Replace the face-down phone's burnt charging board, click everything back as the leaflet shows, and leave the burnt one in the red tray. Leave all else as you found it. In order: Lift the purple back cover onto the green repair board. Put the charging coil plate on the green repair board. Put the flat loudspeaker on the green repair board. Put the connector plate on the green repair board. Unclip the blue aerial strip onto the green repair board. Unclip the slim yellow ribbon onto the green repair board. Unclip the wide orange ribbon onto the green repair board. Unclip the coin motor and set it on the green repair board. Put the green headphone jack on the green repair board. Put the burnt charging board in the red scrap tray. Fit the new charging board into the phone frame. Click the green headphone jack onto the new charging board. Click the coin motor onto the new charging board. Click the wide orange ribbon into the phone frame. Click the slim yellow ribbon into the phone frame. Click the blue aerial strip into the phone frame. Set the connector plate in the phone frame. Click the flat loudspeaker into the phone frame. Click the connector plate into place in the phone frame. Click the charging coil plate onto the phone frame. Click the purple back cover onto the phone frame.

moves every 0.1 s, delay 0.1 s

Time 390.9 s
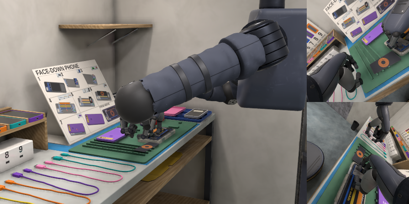C512 R502605600500600501457501410012t517527607i518564608m506545565r490542557l479541552e580574653 L485594557497600502588504452004t517467606i518439608m507457574r490460566l478461559e490545464

Rm500499507r500498506l500499505
Rm500500505
Rm500500503r500501503l500500502
Rm500500502r500500502l500500502
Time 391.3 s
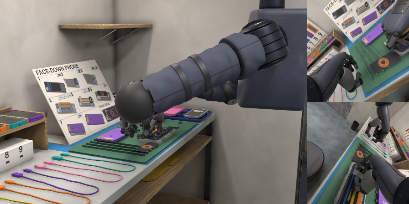C512 R502605600500600501457501410016t517525607i517568608m506544573r490540564l478539557e579574653 L485594557497600502588504452004t517467606i518439608m507457574r490460566l478461559e490545464

R500499500r500500502
R500498500l500500502
R500497500t500501500r500500501
R500495500
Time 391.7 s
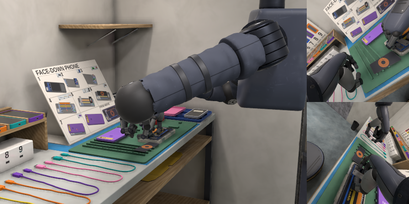C512 R502604600500600501457501410016t517525607i517568608m506543574r490540566l478539559e579574653 L485594557497600502588504452004t517467606i518439608m507457574r490460566l478461559e490545464

R500492500
R500491500
R501494500
hold
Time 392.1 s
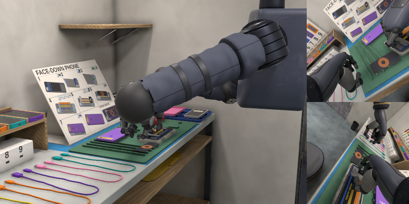C512 R502601600500600501457501410015t517526607i517568608m506543574r490540566l478539560e579573653 L485594557497600502588504452004t517467606i518439608m507457574r490460566l478461559e490545464

R500500500
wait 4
R499500500t500504500i500495500
R498500501499500500500
R497500502498500501500t500504500i501495500
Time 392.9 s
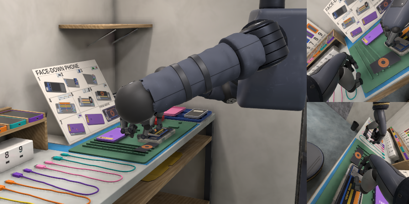C512 R501601600500600501457501410012t517528607i517566608m506543574r490540566l478539560e578573653 L485594557497600502588504452004t517467606i518439608m507457574r490460566l478461559e490545464

R496500502497501501500i501495500
R496501503497500501500t500502500i501495500
R496502503497500502500t500502500i500495500
R496504503t500503500i500495500
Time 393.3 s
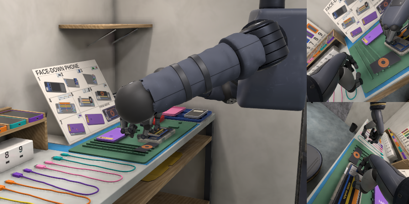C512 R500601601499600496457496410005t517531607i518560608m506543574r490540566l478539560e579573653 L485594557497600502588504452004t517467606i518439608m507457574r490460566l478461559e490545464

R497505502498500501500t500503500i500495500
R497505501t500503500i501495500
R498504501t500503500i501495500
R499504500t500503500
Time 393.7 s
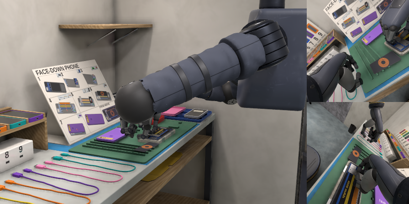C512 R498603601497600494457493410000t517535607i519554608m506543574r490540566l478539560e579574653 L485594557497600502588504452004t517467606i518439608m507457574r490460566l478461559e490545464

R500505500t500504500
R501505500499500500500
R501505500t500504500
R500505500500500500500t500504500
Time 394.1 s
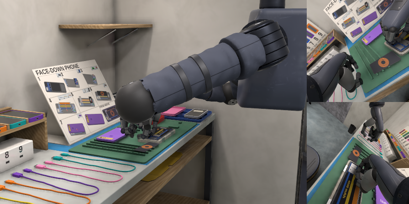C512 R498604601497600493457492410000t517538607i520552608m506543574r490540566l478539560e580574652 L485594557497600502588504452004t517467606i518439608m507457574r490460566l478461559e490545464

hold
R500504500t501501499i500499499
Rt501504497i501495497m500500498r500500499l501500499
R500505500t501507495i501492495m500500497r500500497l501500497
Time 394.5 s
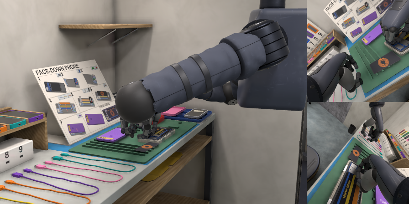C512 R498605601497600493457493410000t517540605i520551607m506543574r490540566l478539559e580574652 L485595557497600502588504452004t517467606i518439608m507457574r490460566l478461559e490545464

R500506500t501508495i501491495m500500497
R501508500t501508496m500500497r500500497l501500497
R501510500m500500497r500500497l501501497
R500512500m500500497
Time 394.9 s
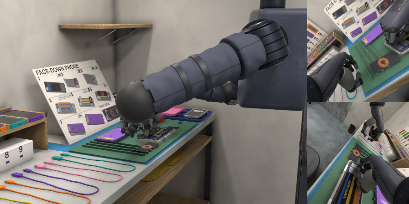C512 R498605601496600493457492410000t517540604i521549605m506544570r490540562l479539556e580574652 L485594557497600502588504452004t517467606i518439608m507457574r490460566l478461559e490545464

Rm500500497r500500497l500500498
Rm500500497r500500497l500500498
R500508500i500494498m500500497l500500498
R500505500m500500497r499501498l500501498
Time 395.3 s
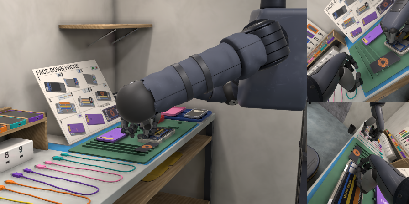C512 R498605601496600493457492410000t517540604i521549605m506544566r491540559l479540553e580574652 L486594557497600502588504452004t517467606i518439608m507457574r490460566l478461559e490545464

R500503500
R499502501m500501498l500501499
Rr500501499l500501499
Rt503509496m500501499
Ri502493496r500501499
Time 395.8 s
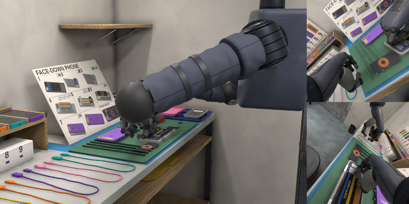C512 R498605601497600493457493410000t516540605i520550606m507545563r490542556l478542551e580574652 L485594557497600502588504452004t517467606i518439608m507457574r490460566l478461559e490545464

Rr500502499
R500501500
R500498501
R500495500
R503493498502500499500t502503498i500499498m500500502r500499502l500499501
R506493496504500498500t502494501i499510501m500499504r500499503l501498506
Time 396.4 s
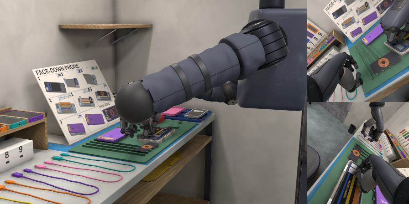C512 R498604601497600493457493410000t516540605i519550607m507545563r490543556l478542551e580574653 L485595557497600502588504452004t517467606i518439608m507457574r490460566l478461559e490545464

R508493495505500498500t501488502i498517501m500499509r500498508l501498505
R508494495505500498500t500489500i498516501m500499505r500499505l500499503
Rt500491501m500500506l500500502
Rt500495500m500500504r500500502
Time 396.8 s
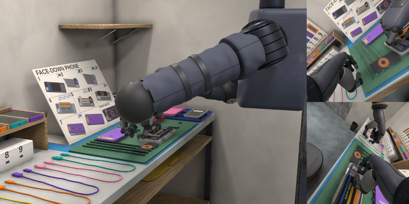C512 R501601600500600501457500410011t517529606i518566607m507544570r490541563l478539556e579573653 L485594557497600502588504452004t517467606i518439608m507457574r490460566l478461559e490545464

R500500500l500500502
Rt500499500r500500502l500500502
Rr500500502
Rl501500501
Rr500499501l501500501
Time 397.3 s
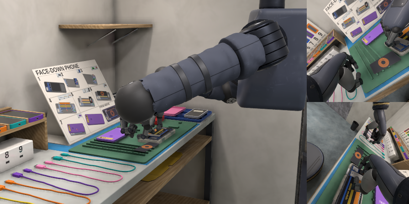C512 R502601600500600501457501410015t517526606i517568607m507544574r490540566l479539559e578573653 L485594557497600502588504452004t517467606i518439608m507457574r490460566l478461559e490545464

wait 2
R500489500t500505500i500495500 L502500504t500508501i499491500
R501479501 L504500509t499515502i498484500
R502480507i501495500 L508500516499501499500t498514501
R504487516t500502500i501495500 L510500522499501498500t499509500
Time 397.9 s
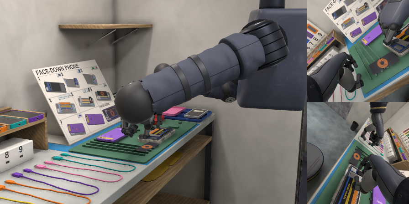C512 R502597600500600501457501410010t517529607i518565608m507544574r490540566l479539559e577571654 L486594559497600502588504452016t517475607i517431608m507457574r490460566l478461559e490545466

R507493531i501495500 L512499525499501498500t499503499
R511498542500499500500t500502500i500495500e522488515 L512500525499501498500e496503530
R512500547t500503500i500495500 L511504524e498504528
R512501547499499500500t500504500i500495500 L510510521499500499500t501500500e500507524
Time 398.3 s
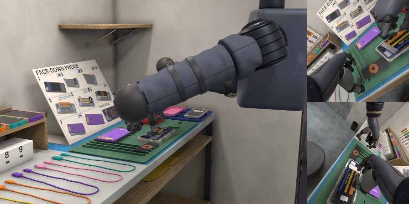C512 R504593612500600501457501410005t517532607i518559608m507544574r490540566l479539559e583567660 L491595568500600501587500451028t516483607i516424608m507457574r490460566l478461559e488547478

R512500547t500504500i501495500 L507516514e503509516
R512500546500499499500t500503500i501495500 L504519509e504510509
R511500543t500503500 L502517504
R509500538500499500500t500503500 L501513501
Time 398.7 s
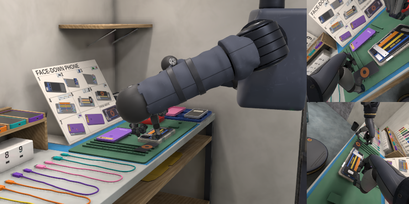C512 R510593632500600500458500409000t517536607i519553608m507544574r490540566l479539559e593560666 L494600575501600499587499451028t516483607i516424608m507457574r490460566l478461559e489551486

R507499528t500504500 L500507499
R505500518t500505500
R502500508t500501499
Rt500502498i500497498m500500499r500500499l500500499
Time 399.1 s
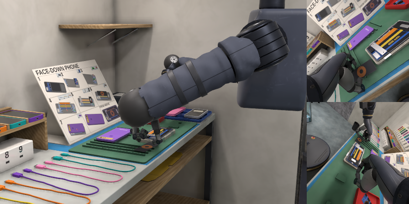C512 R513593645500600499459499409000t517540607i519552608m507544574r490540566l479539559e597556668 L494604575501600500587499451028t516483607i516424608m507457574r490460566l478461559e490553486

Rm500500497r500500497l500500498
Rl500500497
Rm500500497r500500497
Rm500500497r500501498l500501498
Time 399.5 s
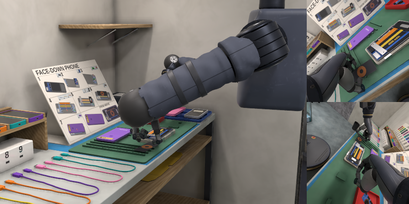C512 R513593645500600500459500409000t517539606i519551608m507544572r490540564l479539557e597556668 L494604575501600500587499451028t516483607i516424608m507457574r490460566l478461559e490553486

Rr500501498
L500500500500501499500
Rl500500499
L500500500500500500500
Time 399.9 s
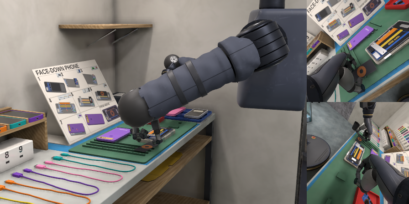C512 R513593645500600500459500409000t517539606i519551608m507544569r490541561l479540556e597556668 L494604575501600500587499451028t516483607i516424608m507457574r490460566l478461559e490553485

hold
L500501500
L500506500
L500511500500501500500
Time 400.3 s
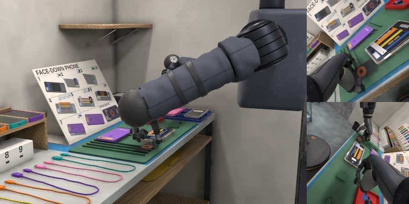C512 R513593645500600500459500409000t517539606i519551608m507544569r490541561l478540555e597556668 L494604575501600500587499451028t516483607i516424608m507457574r490460566l478461559e490553485

L500511500
Ri501499499 L500507500
L500504500
Li500499500
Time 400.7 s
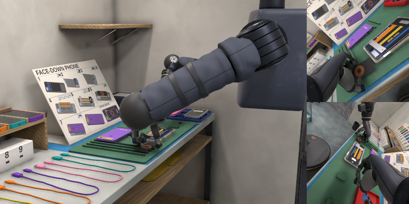C512 R513593645500600500459500409000t517539606i520551607m507544569r490541561l478540555e597556668 L494608575501600500587499450027t516483607i516424607m507457574r490460566l478461559e491554485

Ri500498499 L501503500
Lt500495500i500504501
hold
Lt500495499
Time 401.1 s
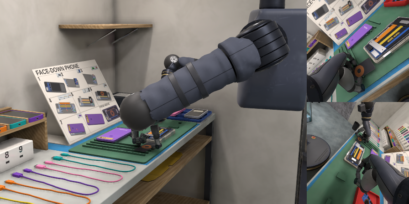C512 R513593645500600500459500409000t517540606i520551607m507544569r490541561l478540555e597556668 L494608576501600500587499450023t516480607i516426607m507457574r490460566l478461559e491555485

Lt500501500i500500501
L501503499t500499499i500502500m500500499r500500499
Lt500497499i501504499m500500497r500500497l501500497
Lt500497499
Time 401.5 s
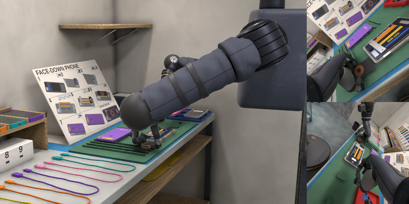C512 R513593645500600500459500409000t517540606i520551607m507544569r490541561l478540555e597556668 L494608576501600500587499450024t516480607i517426607m507457574r490460566l478461559e491555485

Lt500496499m500500497r500500497
Li500504500m500500497r500500497l500500498
Lm500500497l500499498
Lm500500497r500499497l500499498
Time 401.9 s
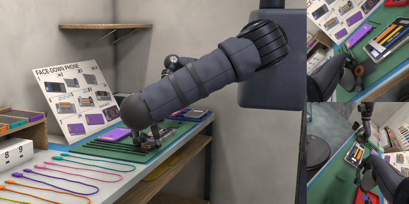C512 R513593645500600500459500409000t517540606i520551607m507544569r490541561l478540555e597556668 L494608576501600500587499450024t516480607i517426606m507457569r490460561l479461555e491555485

hold
Lm500499498l500499498
hold
Ri500499499 Lr500499499
L501501499
L501500499
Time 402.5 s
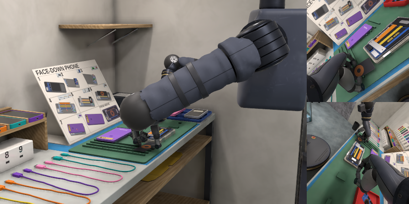C512 R513593645500600500459500409000t517540606i520551607m507544569r490541561l478540555e597556668 L494608576501600500587499450024t516480607i517426606m507456566r490459559l478459553e491555485

L500498500
L500495500
L500492500t501496499i501504499m500500499
L500491500t500497500i500503500m500500498r499499499
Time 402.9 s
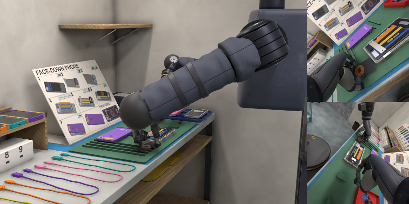C512 R513593645500600500459500409000t517540606i519551607m507544569r490541561l478540555e597556668 L494607575501600500586499450019t516477606i517430606m507456566r490458559l478459553e491554485

L500494499t500499501i500500502m500501508r500501508l500502507
Lt500501500i500500501r500502507
Lt501501501i500499501m500500506r500500504l500500503
Lm499499502r500500502l501500502
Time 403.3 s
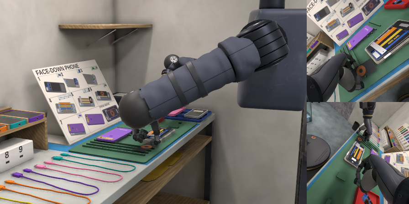C512 R513593645500600500459500409000t517540606i519551607m507544569r490541561l478540555e597556668 L494605575501600500586499450017t517476607i517431608m506456573r490459565l478461558e490553485

hold
Lm500500501
hold
Ri500498499
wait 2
L500499500t499507500i499492500
L500498500t498507500
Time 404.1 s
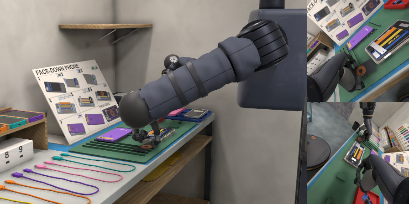C512 R513593645500600500459500409000t517540606i519551607m507544569r490541561l478540555e597556668 L494605575501600500586499450017t518476607i517431608m506456574r490460566l479461560e490553485

L500498500
L500498500
hold
hold
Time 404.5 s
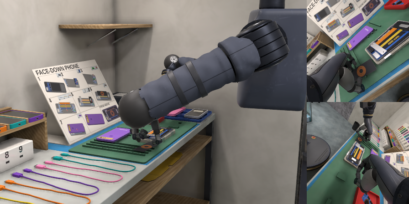C512 R513593645500600500459500409000t517540606i519551607m507544569r490541561l478540555e597556668 L494604575501600500586499450028t516483607i516423608m506456574r490460566l479461560e490553485

hold
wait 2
L500507500500501500500
L499513500500502500500
L499512500
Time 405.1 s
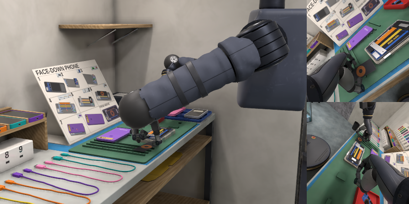C512 R513593645500600500459500409000t517540606i519551607m507544569r490541561l478540555e597556668 L494606575501600499586498449028t516483607i516423608m506456574r490460566l479461560e490553485

L499507500
L500504500
hold
hold
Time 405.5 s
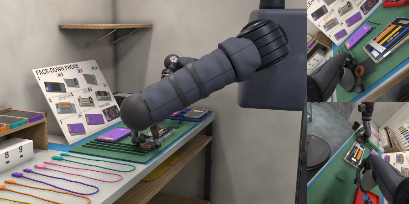C512 R513593645500600500459500409000t517540606i519551607m507544569r490541561l478540555e597556668 L493608576501600500586499448028t516483607i516424607m506456574r490460566l479461560e491555485

Lt501495499i500504501
Lt501494499
Li500504501
L501503499t500501500i500500501
Lt500499500i500502500m500500499r500500499l500500499
Lt500498499i500504499m500500497r500500497l500500497
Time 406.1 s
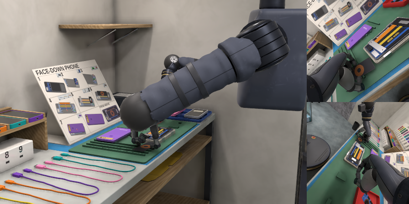C512 R513593645500600500459500409000t517540606i519551607m507544569r490541561l478540555e597556668 L493608576501600500586499448024t516480607i516426607m506456574r490460566l479461559e491555485

hold
Lt500497499m500500497r500500497l501500497
Lt500496499m500500497r500500497l501500497
Lm500500497r500500497
Lm500500497r500500497l500499498
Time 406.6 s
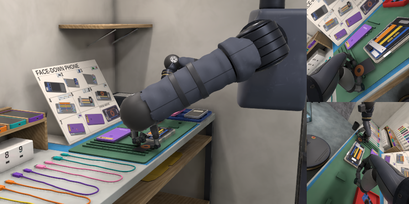C512 R513593645500600500459500409000t517540606i519551607m507544569r490541561l478540555e597556668 L493608576501600500586499448024t516480606i517426606m506456570r490460562l479461556e491555485

hold
Lm500499498r500499499l500499499
hold
Rt501501499
L501501499m500500499r499499499l500499499
L501500499
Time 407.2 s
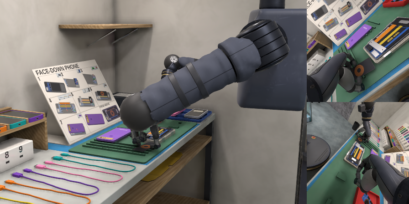C512 R513593645500600500459500409000t517539606i519551607m507544569r490541561l478540555e597556668 L493608576501600500586499448024t516480606i517426606m506455566r491459559l479460554e491555485

L501498499
L501495500
L500492500i500504500
L500491500t500497500i500503500m500500499r500499499
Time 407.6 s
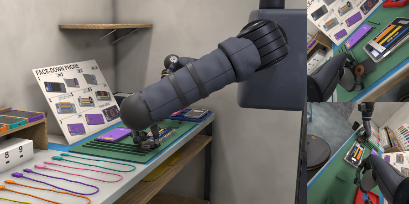C512 R513593645500600500459500409000t518539606i519551607m507544569r490541561l478540555e597556668 L494607575501600500586499448019t516476605i517429606m506455566r490458558l478459553e491554485

L500494500t501500501i500501501m500501509r500501508l500502507
Rt500502499 Li500500501m500501508r500501507
Li500499501m500500507r500501506
hold
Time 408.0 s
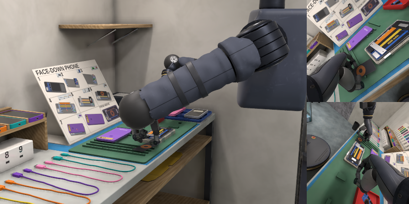C512 R513593645500600500459500409000t518539606i519551607m507544569r490541561l478540555e597556668 L494605576501600500586499448017t517476606i517431607m506457572r490460564l478461558e490554485

Ll501500500
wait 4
L500499500t499507500i499492500
L500497500
Li499494500
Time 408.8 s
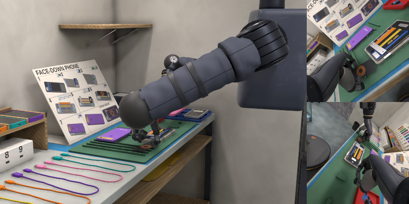C512 R513593645500600500459500409000t517539606i519551607m507544569r490541561l478540555e597556668 L494604576501600500586499448026t517481606i516425608m506456574r490460566l479461559e490553485

hold
L500499499
hold
hold
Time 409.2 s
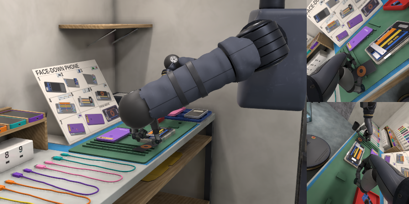C512 R513593645500600500459500409000t517539606i519551607m507544569r490541561l478540555e597556668 L494604575501600500586499448028t516483606i516423608m506456574r490460566l479461559e490553485

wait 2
L499507501500503500500
L498513501500505500500
L498512500
L499507500
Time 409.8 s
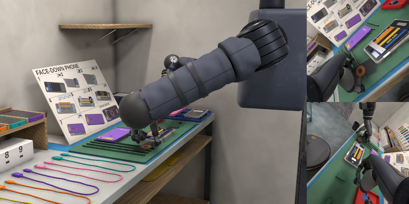C512 R513593645500600500459500409000t517539606i519551607m507544569r490541561l478540555e597556668 L493607576501600499584498445028t516483606i516423608m506456574r490460566l479461559e491554484

L500504500
hold
L501503500
Lt500496500i500503501
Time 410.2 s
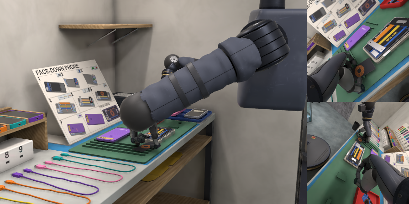C512 R513593645500600500459500409000t517539606i519551607m507544569r490541561l478540555e597556668 L493608576501600500583499445028t516483606i516424606m506456574r490460566l479461559e491555484

Lt500495500i500504501
hold
Li500504501
Lt500500499i500501501
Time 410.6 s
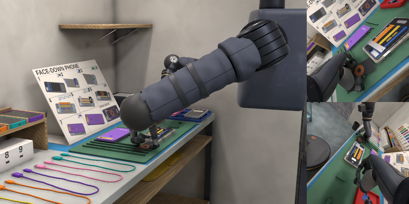C512 R513593645500600500459500409000t517539606i519551607m507544569r490541561l478540555e597556668 L493608576501600500583499445024t516480607i516426607m506456574r490460566l479461559e491555484

Lt500498499i500503500m500500498r500500498l500500498
Lm500500497r500500497
Lt500497500i500504500m500500497l501500497
Lm500500497r500500497
